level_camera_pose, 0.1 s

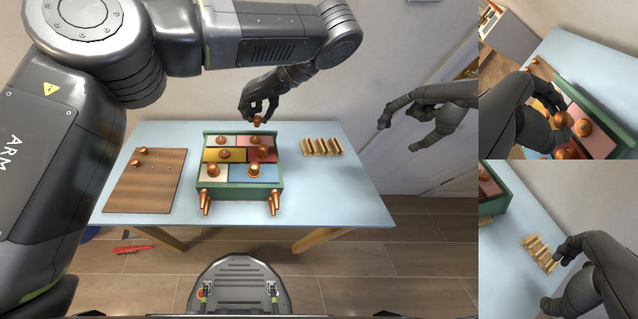R 341 239 248, 0 100 0, -33 0 94, 55, tips 15 12 125, 24 81 125, 6 82 125, -10 40 66, -22 39 59. L 49 280 355, 0 100 0, 94 0 -33, 20, tips 15 -27 124, 23 -62 125, 6 -63 125, -10 -42 56, -22 -42 51. Base. Head 0 46. Camera 469, 0 80 60, 100 0 0
R585560312500600500467500594055t500500500i500500500m500500500r500500500l500500500 L512570339500600500594500467020t500500500i500500500m500500500r500500500l500500500 B500500500 E500500

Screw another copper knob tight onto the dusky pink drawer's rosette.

Rt500499500l500501500 L513572339500600500595500468005t501487497i499506498m500506498l501500500
